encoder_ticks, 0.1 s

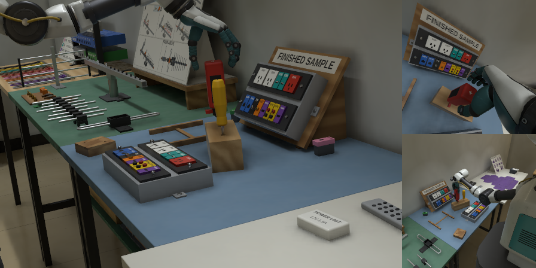R joints 52 13 53 0 -69 13, 672 -388 221, 0 0 -100, 94 -35 0, 67, tips 15 6 125, 21 88 125, 4 89 125, -13 89 122, -27 91 108. Torso joints 443. Base. Camera 50 -1807 455, 36 90 -25, 91 -40 -10
2636,2196,2654,2049,1260,2195,67,15,6,125,21,88,125,4,89,125,-13,89,122,-27,91,108,443,0,0,2048

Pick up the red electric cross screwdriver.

2621,2192,2618,2043,1308,2207,68,15,5,125,21,88,125,4,88,125,-13,88,122,-27,90,108,443,0,0,2048
